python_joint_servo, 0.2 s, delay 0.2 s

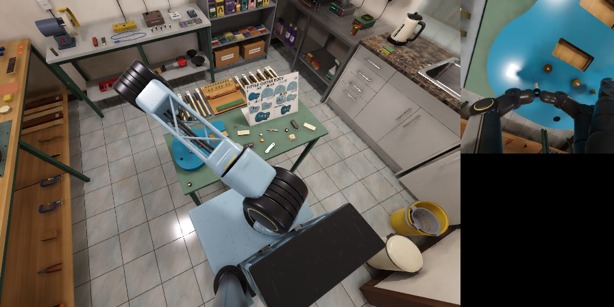R joints -25 72 -22 88 44 31 136, 747 114 82, -2 -1 -100, -92 -38 3, 8, tips 0 -17 158, 30 119 162, 0 14 160, -30 116 165. Torso joints 824. Camera -2 172 1118, 43 -23 -87, -48 -88 0
arm.servo_j([-0.444, 1.252, -0.391, 1.533, 0.766, 0.542, 2.368])
arm.gripper.move(0.008)
arm.move_thumb(0.000, -0.017, 0.158)
arm.move_index(0.030, 0.119, 0.162)
arm.move_middle(0.000, 0.014, 0.160)
arm.move_ring(-0.030, 0.116, 0.165)
torso.move(0.824)

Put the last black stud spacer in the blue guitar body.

arm.servo_j([-0.440, 1.255, -0.391, 1.529, 0.766, 0.542, 2.366])
arm.gripper.move(0.005)
arm.move_thumb(0.000, -0.016, 0.157)
arm.move_index(0.030, 0.120, 0.162)
arm.move_middle(0.000, 0.013, 0.159)
arm.move_ring(-0.030, 0.119, 0.162)
